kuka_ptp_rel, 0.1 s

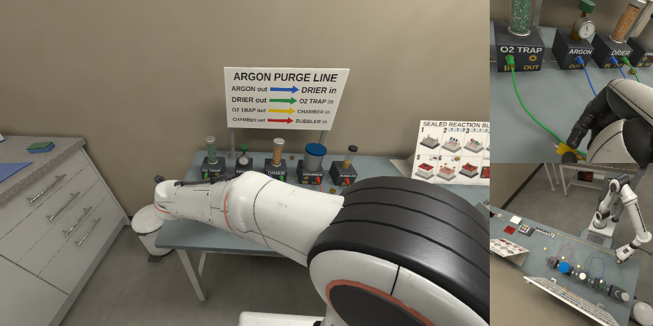R joints -54 4 120 -62 65 110, 458 332 901, 13 22 -97, 75 -66 -5, 0, tips 25 49 155, 26 77 157, 9 63 95, -14 59 85, -31 58 77. Torso joints 412. Base. Camera 27 163 1491, 79 4 -62, 6 -100 0

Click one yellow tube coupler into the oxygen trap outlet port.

PTP_REL {A1 0.58, A2 1.94, A3 -2.72, A4 0.36, A5 2.82, A6 0.73}
SET_thumb({thumb_x 0.0, thumb_y 1.1, thumb_z -1.0})
SET_index({index_x 1.0, index_y -1.0, index_z -1.0})
